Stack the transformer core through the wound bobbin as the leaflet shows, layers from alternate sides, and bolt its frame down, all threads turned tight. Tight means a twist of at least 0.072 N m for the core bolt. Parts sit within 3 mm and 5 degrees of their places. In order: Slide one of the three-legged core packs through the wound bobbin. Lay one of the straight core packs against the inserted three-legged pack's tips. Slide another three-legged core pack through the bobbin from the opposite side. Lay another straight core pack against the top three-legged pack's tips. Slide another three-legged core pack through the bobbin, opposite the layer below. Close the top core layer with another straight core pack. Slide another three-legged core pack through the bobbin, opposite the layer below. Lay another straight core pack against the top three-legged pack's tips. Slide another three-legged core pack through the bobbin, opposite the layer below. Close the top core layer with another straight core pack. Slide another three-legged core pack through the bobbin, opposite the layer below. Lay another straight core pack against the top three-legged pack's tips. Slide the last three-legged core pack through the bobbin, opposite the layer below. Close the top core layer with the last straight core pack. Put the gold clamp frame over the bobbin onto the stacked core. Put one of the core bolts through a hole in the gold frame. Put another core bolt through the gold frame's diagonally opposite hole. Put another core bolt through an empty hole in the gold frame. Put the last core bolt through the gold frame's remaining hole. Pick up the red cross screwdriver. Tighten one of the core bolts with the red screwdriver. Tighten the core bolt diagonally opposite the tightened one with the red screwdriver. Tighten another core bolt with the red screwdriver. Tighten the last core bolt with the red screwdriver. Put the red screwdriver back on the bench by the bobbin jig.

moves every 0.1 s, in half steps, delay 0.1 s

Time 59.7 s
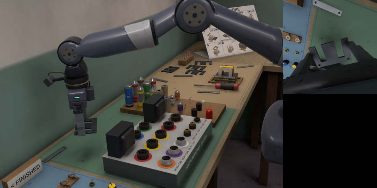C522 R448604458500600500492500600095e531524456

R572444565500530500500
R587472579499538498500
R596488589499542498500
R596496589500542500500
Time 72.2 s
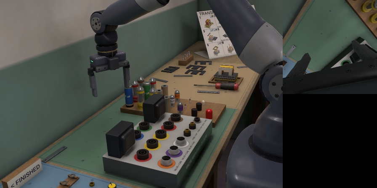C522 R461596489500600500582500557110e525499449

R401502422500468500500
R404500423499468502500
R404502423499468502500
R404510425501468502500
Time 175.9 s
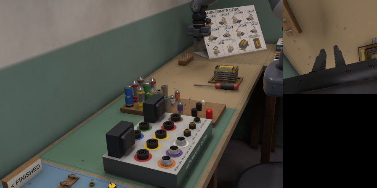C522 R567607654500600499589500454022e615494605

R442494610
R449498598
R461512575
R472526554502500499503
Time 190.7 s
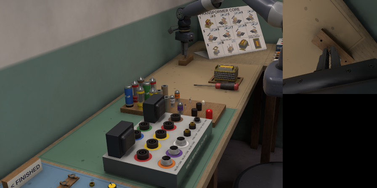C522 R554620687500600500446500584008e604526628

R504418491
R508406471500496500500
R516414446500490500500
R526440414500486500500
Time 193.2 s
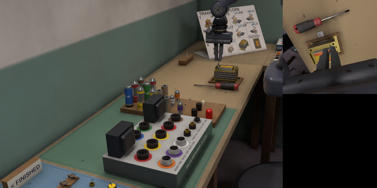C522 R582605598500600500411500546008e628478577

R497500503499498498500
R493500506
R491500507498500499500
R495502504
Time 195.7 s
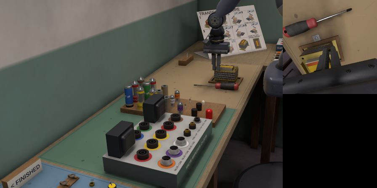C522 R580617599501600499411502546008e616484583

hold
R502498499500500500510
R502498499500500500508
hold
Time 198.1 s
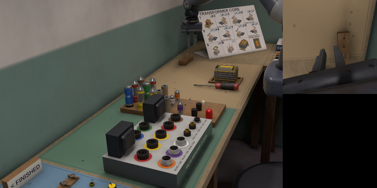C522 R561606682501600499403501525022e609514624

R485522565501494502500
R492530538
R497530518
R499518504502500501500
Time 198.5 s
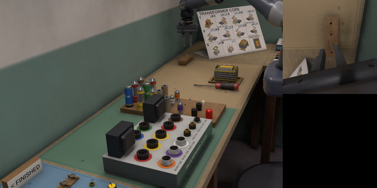C522 R559612694500600499402501522025e607526631

R502508499
hold
hold
R499508498
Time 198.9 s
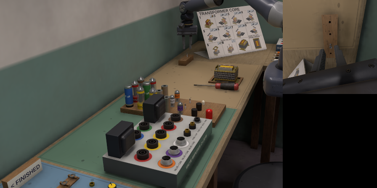C522 R559614694500600500402500522025e607526631

R499518498
R499528498
R502530499
R502524499
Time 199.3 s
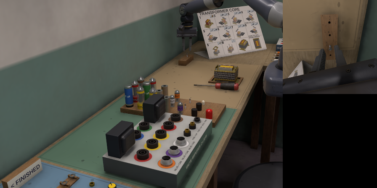C522 R558617694500600500402500522025e606528631

R502516499
hold
R501502498
R501498498500500500475
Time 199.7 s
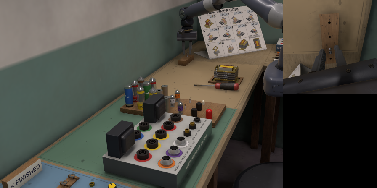C522 R559622695500600500402500522025e606530632

hold
hold
hold
hold
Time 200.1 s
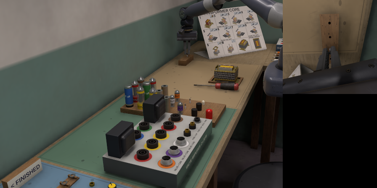C522 R559622694500600500402500522008e606530632

hold
R502488499
R502472499
R501446498
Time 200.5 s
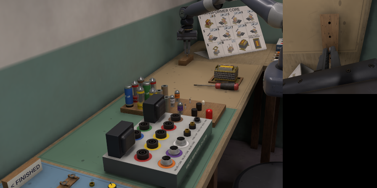C522 R559619695500600500402500522008e606529632

R502424493
R509412479
R515412458500502500500
R524434431500506500500
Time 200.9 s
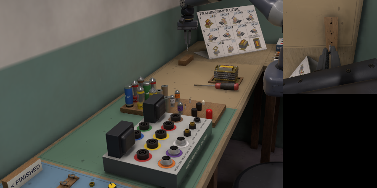C522 R560602690500600500403500522008e610516626

R532458406500508500500
R538480392499508498500
R540490385499508498500
R541496380498508501500
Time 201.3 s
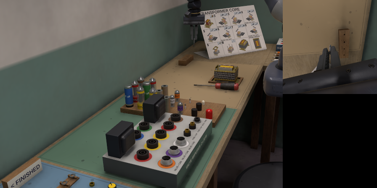C522 R568596668500600501404500528008e617497611

R543496382498508501500
R543498382498508499500
R542498382498508499500
R542496382500508500500
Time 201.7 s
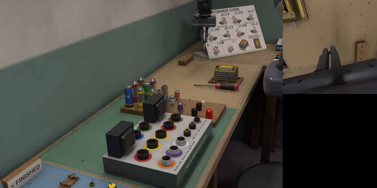C522 R576595646500600500406500533008e623487599

R542496382500508500500
R542498382498508501500
R542498382498510499500
R542496382498510499500
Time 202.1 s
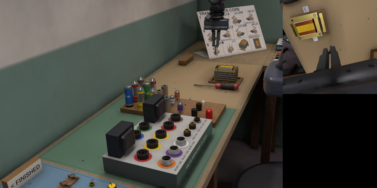C522 R586595617500600501408500540008e635477580

R539498387498508501500
R536504398498506501500
R531512412498506499500
R520532440498504499500
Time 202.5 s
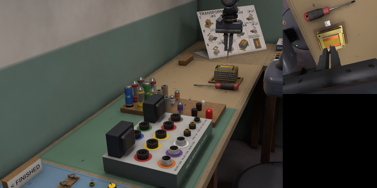C522 R594595597500600501410499545008e644474571

R510548468498502501500
R503546489
R501532498
R502516499
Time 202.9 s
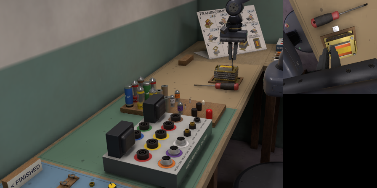C522 R596605591500600500411500546008e639475572

hold
R501500502
hold
hold
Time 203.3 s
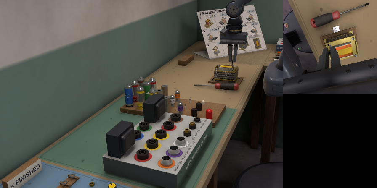C522 R596605591500600500411500546008e638475572

R504500499
R507500496499500498500
R509502495
R507502496
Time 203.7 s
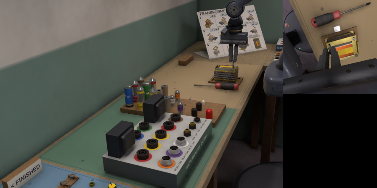C522 R597605590501600500411501546008e638475572

R504504499
R502506499
R502508501
R501510502
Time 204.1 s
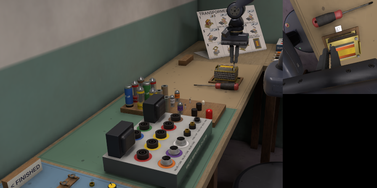C522 R598607590501600500411501546008e638475572

R500514500
R502516499
R502510499
hold
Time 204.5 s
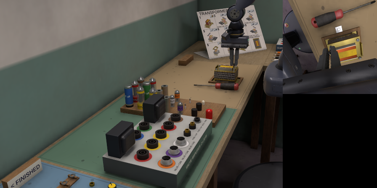C522 R598610590501600500411501546008e634476574

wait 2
R501500502
R501504502
R501510502
R502516499
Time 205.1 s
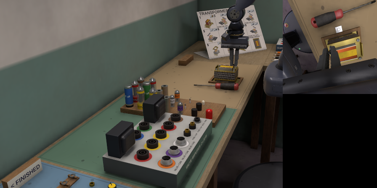C522 R598610590501600500411501546008e634476574

R502522499
R500522500
R501520502
R501514502
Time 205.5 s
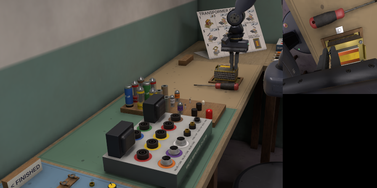C522 R598614590501600500411501546008e629478576

R502512499
hold
R502502499
hold
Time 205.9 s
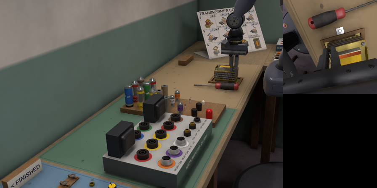C522 R598617590501600500411501546008e626479578

hold
R502500499499500498510
R502500499499500498508
hold
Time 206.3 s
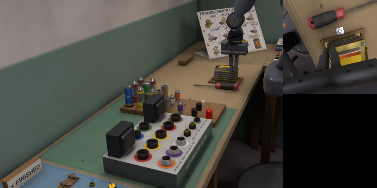C522 R598617590501600499411502546014e625480578

hold
R501492502500502500503
R501482502
R500464500501500502514
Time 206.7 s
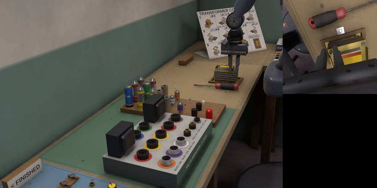C522 R598616590502600499411502546021e627479577

R502442499
R502426499500500500520
R502422499
R502434499498500501511
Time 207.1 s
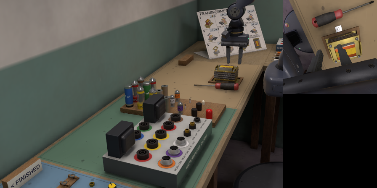C522 R598605590501600500411501546043e639475572

R502456499
R501476502
hold
hold
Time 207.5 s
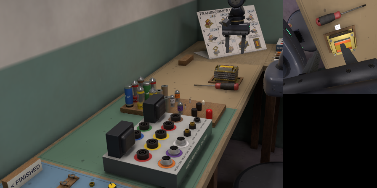C522 R598595590501600499411501546054e650473567

R500500500
hold
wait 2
R501502502
hold
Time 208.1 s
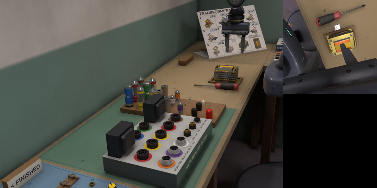C522 R598595590501600499411501546054e649473567

hold
hold
B500502500
B499509500
B498518500
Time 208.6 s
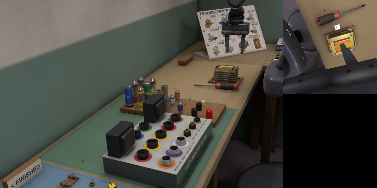C522 R597595589501600499411501546054e649473566

B496528501
B495536501
B494544501
B494551501
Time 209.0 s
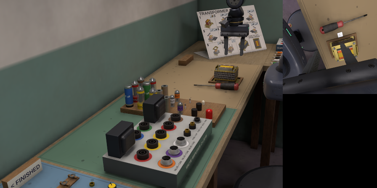C522 R594595579501600499411501546054e645473556

B493557501
B492561501
B491565501
B491567501
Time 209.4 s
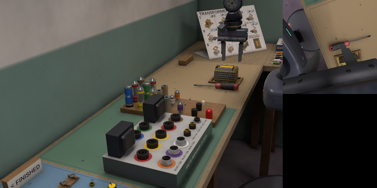C522 R585595556501600499411501546054e636473533

B491568501
B491567501
B492566501
B492562501
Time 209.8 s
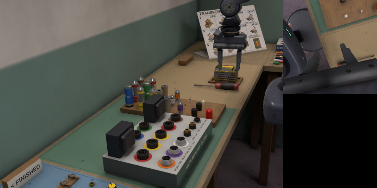C522 R574595527501600499411501546054e626473505

B492558501
B493552501
B494545501
B495537501
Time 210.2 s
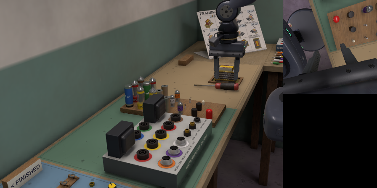C522 R565595503501600499411501545054e617473481

B496529501
B498521501
B499511500
hold
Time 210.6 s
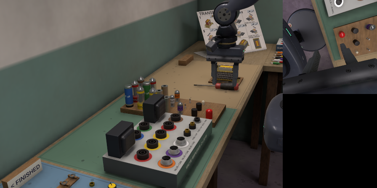C522 R561595490501600499411501545054e613473468

hold
hold
hold
R504500505501510502500
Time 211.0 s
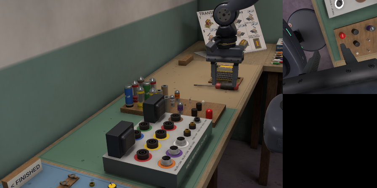C522 R561595490501600499411501545054e612473468

R508500514501522504500
R516498529502548506500
R522498542503572510500
R527500551501586512500
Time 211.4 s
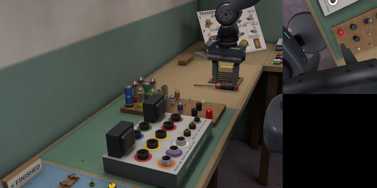C522 R563595494497600500426498567054e615473467

R530500554500592515500
R530498556498596515500
R530498556497596518500
R530500556495594518500
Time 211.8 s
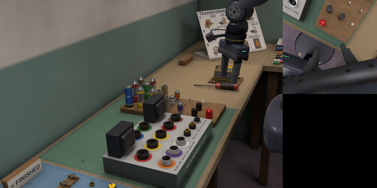C522 R569595506487599505487494599054e618473465

R530500556491594519500
R530498556489592520500
R530498556488592522500
R530498554484592523500
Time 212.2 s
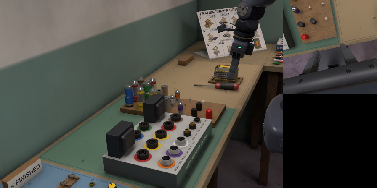C522 R575595518478597510555504583054e618473466

R530498554482590524500
R530498556480588524500
R530498556478588527500
R530498556477588527500
